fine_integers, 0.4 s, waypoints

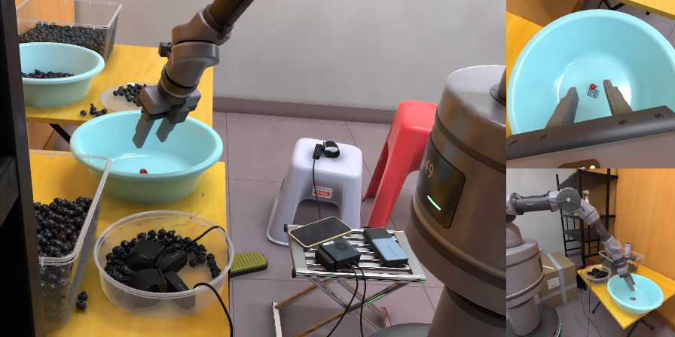R 611 -341 104, 31 -38 -87, -77 -63 -1, 45. Camera 517 729 634, -10 -87 -48, -99 6 10
61143,-34144,10395,25751,-12224,6768,4541

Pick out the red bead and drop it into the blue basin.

60288,-33134,16885,25767,-12236,6644,4541
